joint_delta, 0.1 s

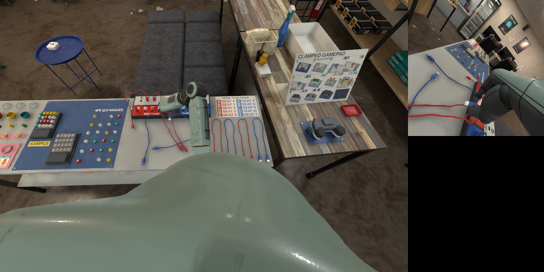R joints -18 20 94 44 -94 -77, 549 309 136, 16 18 -97, -21 97 15, 1, tips 20 42 148, 21 70 150, 8 54 76, -14 52 67. Torso joints 630. Base. Camera 93 15 861, 45 11 -88, 23 -97 0

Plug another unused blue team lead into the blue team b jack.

R539498477520582405499t503517494i503482494m500500500r500500500
